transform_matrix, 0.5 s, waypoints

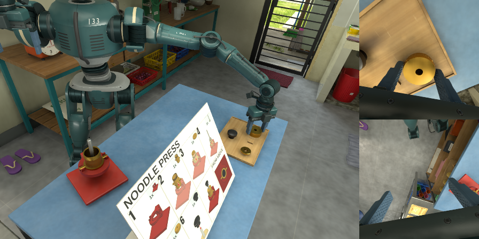R 327 -133 349, 0 0 -100, 0 100 0, 110. L 326 744 28, 0 1 -100, -22 97 1, 62. Base. Camera 1084 329 662, -79 8 -61, 5 100 7
right matrix: -1.000 0.001 0.000 0.327 0.001 1.000 0.002 -0.133 0.000 0.002 -1.000 0.349; gripper: 0.110
left matrix: -0.975 -0.224 0.002 0.326 -0.224 0.975 0.006 0.744 -0.003 0.005 -1.000 0.028; gripper: 0.062
base: 0.000 0.000 0.000

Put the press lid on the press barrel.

left matrix: -0.968 -0.249 0.002 0.326 -0.249 0.968 0.005 0.743 -0.003 0.005 -1.000 0.044; gripper: 0.049
